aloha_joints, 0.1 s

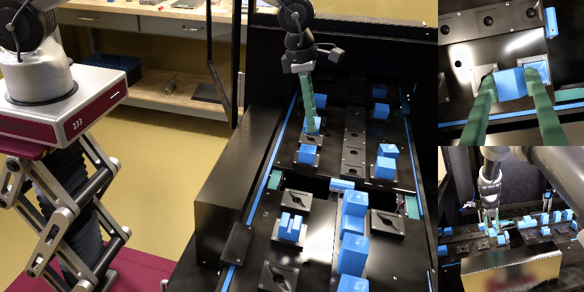R joints -21 48 -11 87 9 30 6, 684 145 263, 26 0 -96, 3 -100 1, 36. Torso joints 331. Camera 713 -659 706, -26 79 -55, 95 31 0
[-0.371, 0.838, -0.199, 1.511, 0.156, 0.531, 0.104, 0.38, 0.331]

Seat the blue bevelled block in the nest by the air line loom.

[-0.465, 0.897, -0.237, 1.461, 0.159, 0.529, 0.207, 0.27, 0.331]
